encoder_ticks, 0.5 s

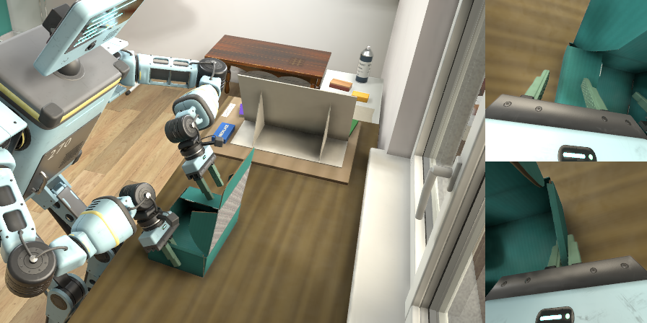R joints 89 36 -80 119 31 -88 79, 511 -126 31, 54 0 -84, 0 -100 0, 8. L joints 115 35 -95 122 49 -84 91, 512 115 103, 53 -1 -85, 0 -100 1, 62. Torso joints 353. Base. Camera 951 -975 1002, -26 79 -56, 93 35 7
3057,2455,1143,3403,2403,1041,2947,8,3352,2451,963,3440,2604,1091,3082,62,353,0,0,2048

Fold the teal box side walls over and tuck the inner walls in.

3055,2454,1144,3400,2407,1048,2945,0,3310,2420,923,3403,2548,1115,3106,82,353,0,0,2048
